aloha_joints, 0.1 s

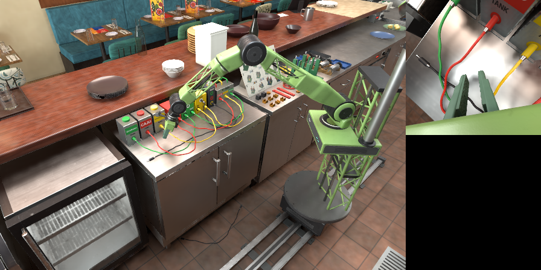R joints -12 53 79 -4 26 8, 1085 209 925, 38 5 -92, 13 -99 0, 21. Torso joints 656. Base. Camera 760 1443 1913, 6 -79 -61, -100 -7 -1
[-0.209, 0.920, 1.373, -0.076, 0.454, 0.143, 0.21, 0.656, 0.000, 0.000, 0.000]

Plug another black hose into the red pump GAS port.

[-0.228, 0.950, 1.304, 0.056, 0.492, -0.118, 0.21, 0.656, 0.000, 0.000, 0.000]
